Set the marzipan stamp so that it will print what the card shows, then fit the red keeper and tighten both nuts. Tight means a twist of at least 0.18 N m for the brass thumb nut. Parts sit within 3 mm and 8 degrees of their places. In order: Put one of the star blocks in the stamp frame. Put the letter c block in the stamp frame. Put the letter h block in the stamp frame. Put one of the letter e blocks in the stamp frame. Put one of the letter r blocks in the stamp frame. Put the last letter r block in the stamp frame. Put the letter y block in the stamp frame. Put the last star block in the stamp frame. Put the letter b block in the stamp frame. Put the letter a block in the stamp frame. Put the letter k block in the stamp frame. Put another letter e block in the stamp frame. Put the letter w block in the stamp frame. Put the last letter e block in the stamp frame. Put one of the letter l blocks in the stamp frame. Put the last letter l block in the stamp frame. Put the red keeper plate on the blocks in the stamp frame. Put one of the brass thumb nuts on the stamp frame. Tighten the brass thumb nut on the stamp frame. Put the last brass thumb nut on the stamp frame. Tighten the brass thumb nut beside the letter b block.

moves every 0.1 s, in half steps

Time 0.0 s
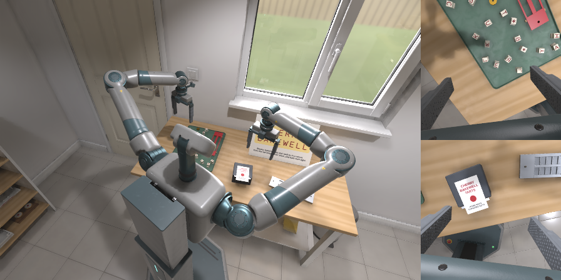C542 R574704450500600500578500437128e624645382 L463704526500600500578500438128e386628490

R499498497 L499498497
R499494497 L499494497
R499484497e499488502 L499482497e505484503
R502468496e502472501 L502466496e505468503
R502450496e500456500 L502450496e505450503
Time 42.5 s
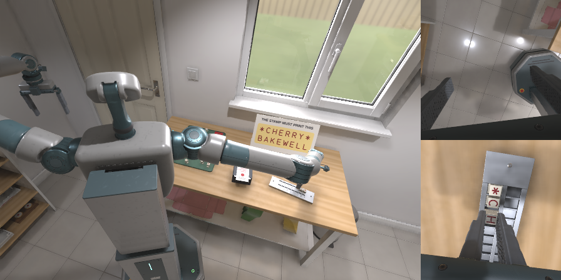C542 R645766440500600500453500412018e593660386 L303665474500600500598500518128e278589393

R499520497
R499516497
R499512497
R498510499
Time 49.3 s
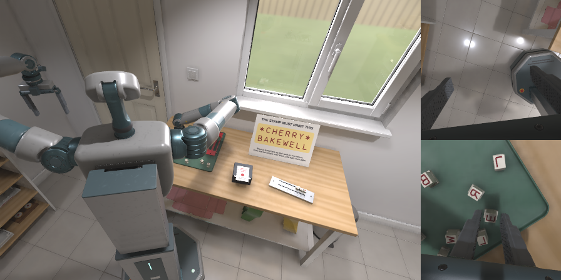C542 R458769512500600500412500452032e533662499 L303665474500600500598500518128e278589392

R503524499
R501514498
R501506498
hold
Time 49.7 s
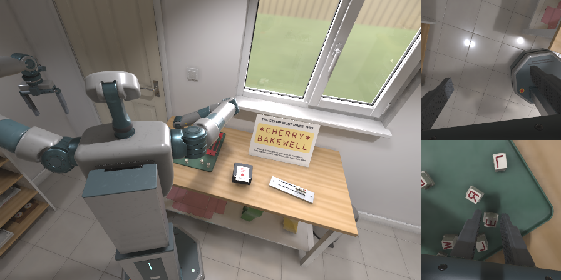C542 R458772512500600500412500452032e532665499 L303665474500600500598500518128e278589392

hold
R501498498500500500468
hold
hold
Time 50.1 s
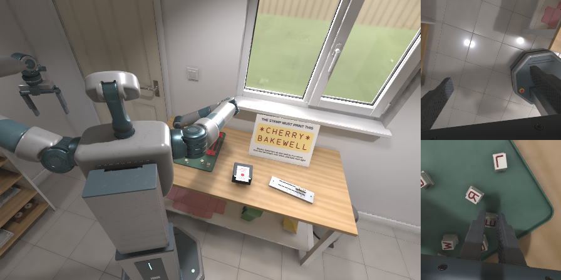C542 R458772512500600500412500452018e532665499 L303665474500600500598500518128e278589392

hold
R503494499
R503474499
R506448496500502500500
R531426484500506500500e539454489
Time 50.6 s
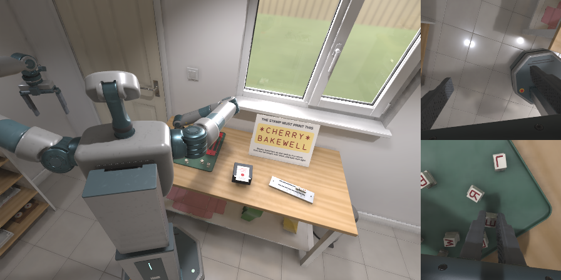C542 R458769512500600500412500452018e533663499 L303665474500600500598500518128e278589392

R560418470500512500500e567444474
R589428458500524500500
R606446451500536500500
R612462447498546499500
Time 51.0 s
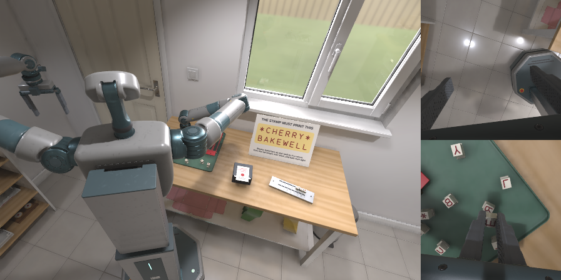C542 R471756507500600501407500463018e547655492 L303665474500600500598500517128e278589392

R611470449498548499500
R609472450498548499500
R607472449500548500500e594480409
R607472449500548500500
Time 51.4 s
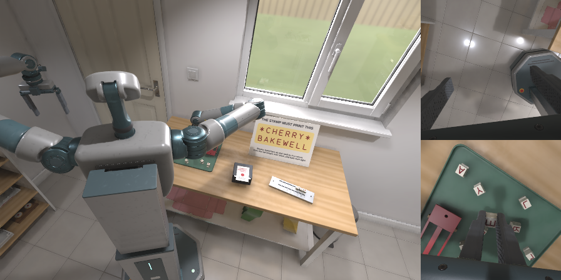C542 R489751498500600500400500491018e566652477 L303665474500600500598500518128e278589392

R608474447500548500500
R610478448498548499500
R611480449498550499500
R610482451498550499500
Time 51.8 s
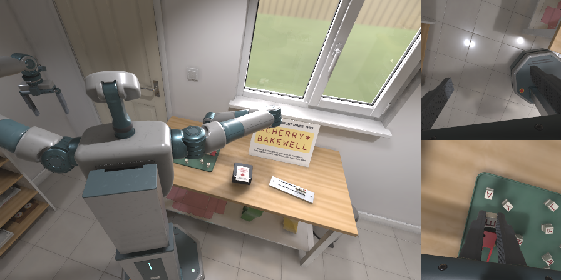C542 R506748491500600500401500516018e581650457 L303665474500600500598500518128e278589392

R610484451500548500500
R610486451500548500500
R610488451500548500500
R612490452498548499500
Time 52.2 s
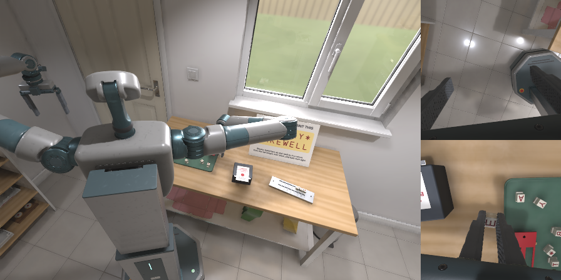C542 R527745481499600500412499548018e591648433 L303665474500600500598500518128e278589392

R611492453499548497500e525496371
R611494453499548497500
R611496453501548498500
R611498453500548500500
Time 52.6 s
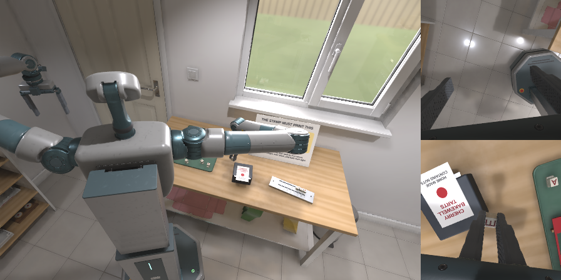C542 R546744474500600500429500571018e595647410 L303665474500600500598500518128e278589392

R613498454500550500500e500498390
R613500454500550500500e495498403
R613502454501548498500e492500410
R615506455499548497500e491502421
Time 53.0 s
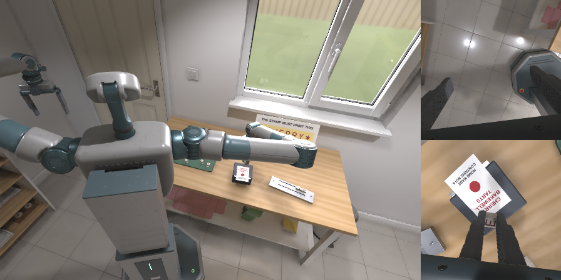C542 R566744466499600500453499588018e595646392 L303665474500600500598500518128e278589393

R614506457499548497500
R614510457500548500500
R613510459500548500500
R615514460501548498500e490504457
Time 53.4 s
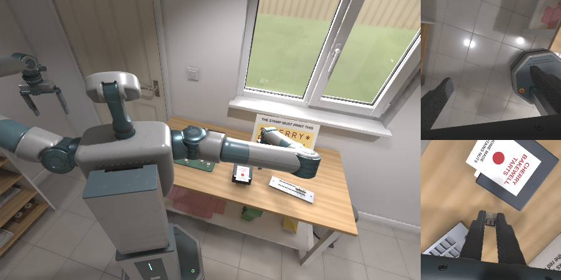C542 R585746459499600500480500598018e593646381 L303665474500600500598500518128e278589393

R614514462499548497500e492510467
R614518462499548497500
R613518463501550498500
R615520464501550498500e498508495
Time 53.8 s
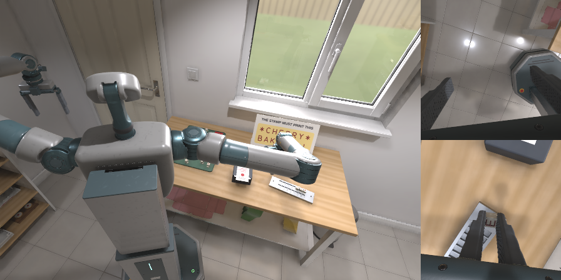C542 R605749453499600500509500600018e592648376 L303665474500600500598500518128e278589393

R615522464501548498500e499512502
R615522464501548498500e501518507
R617524465501544498500e503520517
R614534466499536497500e504524527
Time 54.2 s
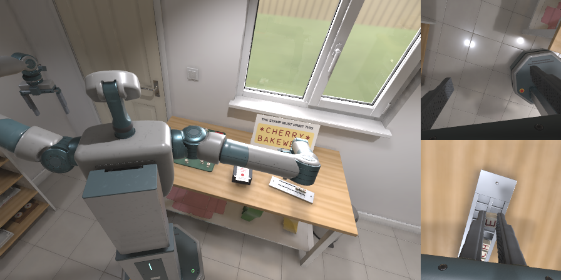C542 R625754447499600500537500593018e592651377 L303665474500600500598500517128e278588393

R605542466499524497500
R575546476499514497500 L499498497
R546542485
R519526494
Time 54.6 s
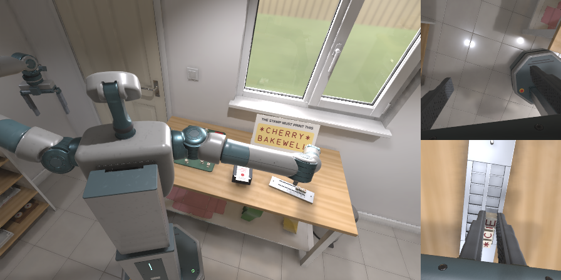C542 R639761443499600500547500588018e593655383 L303665474500600500598500518128e278589393

hold
R499500497
hold
hold
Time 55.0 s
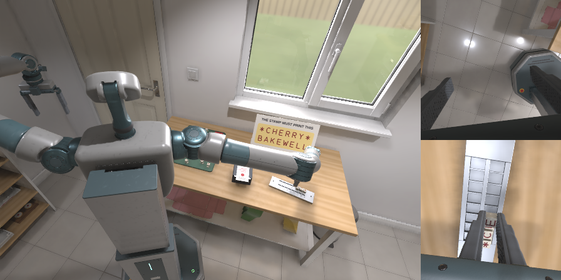C542 R640763442500600500547500588018e593655384 L303665474500600500598500518128e278589393

hold
hold
R496498498
hold
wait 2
